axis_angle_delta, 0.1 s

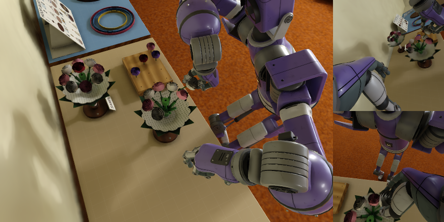R 358 105 359, 46 -31 -83, -88 0 -48, 39, tips 15 18 124, 24 70 126, 6 72 126, -10 43 56. L 395 436 423, 0 0 -100, -77 64 0, 80, tips 15 1 124, 24 -94 125, 6 -94 125, -10 -40 66. Base. Camera 531 625 984, -9 -55 -83, -99 15 0

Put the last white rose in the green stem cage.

right position: -0.8 2.9 -2.3; rotation: 0.21 -0.58 -0.79 3.4; gripper: 2.4; thumb: 0.1 2.2 -0.5; index: -0.1 -1.0 -0.2; middle: 0.0 -1.2 -0.4; ring: 0.0 -0.1 0.1
left position: 0.0 0.0 0.0; rotation: -0.91 -0.39 -0.16 0.1; gripper: 8.0; thumb: 0.0 0.0 0.0; index: 0.0 0.1 0.0; middle: 0.0 0.0 0.0; ring: 0.0 0.0 0.0
base: 0.0 0.0 0.0
